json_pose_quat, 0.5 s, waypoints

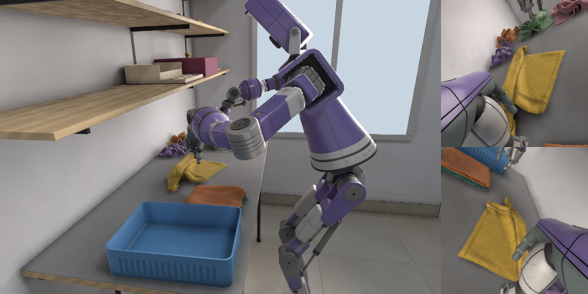R 446 -274 156, 8 -1 -100, 49 87 3, 25, tips 15 19 125, 15 75 126, 6 44 74, -10 40 66. L 464 122 158, 4 0 -100, -50 87 -2, 24, tips 15 -20 124, 15 -74 125, 7 -44 74, -10 -40 66. Base. Camera 130 1168 569, 21 -93 -32, -98 -21 -3
{"right": {"position": [0.446, -0.274, 0.156], "rotation": [0.043, 0.252, 0.967, 0.004], "gripper": 0.025, "thumb": [0.015, 0.019, 0.125], "index": [0.015, 0.075, 0.126], "middle": [0.006, 0.044, 0.074], "ring": [-0.010, 0.040, 0.066]}, "left": {"position": [0.464, 0.122, 0.158], "rotation": [0.017, -0.258, 0.966, -0.005], "gripper": 0.024, "thumb": [0.015, -0.020, 0.124], "index": [0.015, -0.074, 0.125], "middle": [0.007, -0.044, 0.074], "ring": [-0.010, -0.040, 0.066]}, "base": [0.000, 0.000, 0.000]}

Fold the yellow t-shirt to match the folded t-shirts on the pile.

{"right": {"position": [0.398, -0.265, 0.177], "rotation": [0.002, 0.284, 0.959, 0.001], "middle": [0.006, 0.044, 0.073]}, "left": {"position": [0.421, 0.115, 0.179], "rotation": [0.001, -0.258, 0.966, 0.000], "thumb": [0.015, -0.019, 0.124], "middle": [0.006, -0.044, 0.074], "ring": [-0.010, -0.041, 0.066]}, "base": [0.000, -0.001, 0.000]}
